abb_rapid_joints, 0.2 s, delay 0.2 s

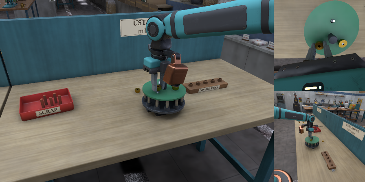R joints 8 -5 109 0 76 -167, 598 -74 921, 0 0 -100, -36 -93 0, 25. Base. Camera 225 545 1294, 53 -70 -48, -79 -61 0
MoveAbsJ [7.9,-4.6,108.7,0.0,75.7,-166.8], vmax, fine, tool0;
g_MoveTo 25.0;
Set_base [0.0,0.0,0.0];

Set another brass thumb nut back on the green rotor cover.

MoveAbsJ [7.9,-4.4,109.5,0.0,74.8,-166.8], vmax, fine, tool0;
g_MoveTo 0.0;
Set_base [-0.1,0.0,0.0];
